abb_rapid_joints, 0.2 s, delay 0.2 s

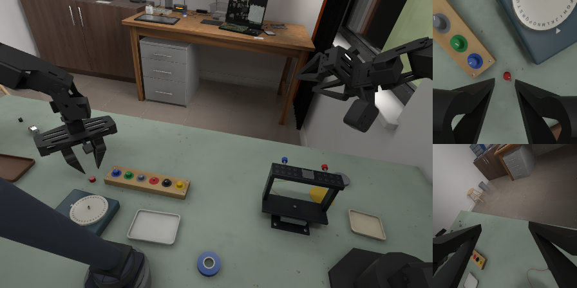R joints 14 -24 126 -129 -40 -29, 388 -285 253, 53 64 -55, 41 -77 -49, 66. L joints 63 4 121 0 54 112, 209 177 48, 1 -2 -100, -75 66 -2, 28. Camera -152 -152 467, 78 8 -62, 17 -98 9
T_ROB_R: MoveAbsJ [13.8,-24.1,125.8,-129.1,-39.8,-29.3], vmax, fine, tool0;
T_ROB_R: g_MoveTo 66.0;
T_ROB_L: MoveAbsJ [63.1,3.8,121.2,0.0,54.0,111.6], vmax, fine, tool0;
T_ROB_L: g_MoveTo 28.1;

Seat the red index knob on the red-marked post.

T_ROB_L: MoveAbsJ [63.0,3.6,121.8,0.2,53.2,111.4], vmax, fine, tool0;
